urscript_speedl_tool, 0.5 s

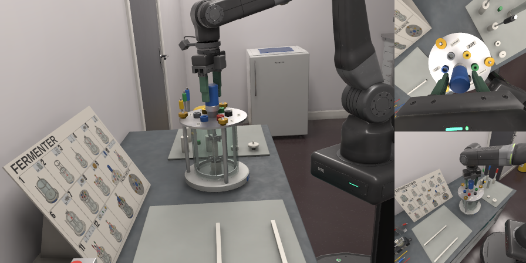R 23 246 1033, 1 100 0, 55 0 83, 55. Base. Camera 512, -3 32 95, 100 8 0

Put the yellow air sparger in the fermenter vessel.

speedl(in_tool([0.005, 0.004, -0.122, 0.00, 0.00, 0.00]), a=5)
rq_move(171)
set_base([0.000, 0.000, 0.000])
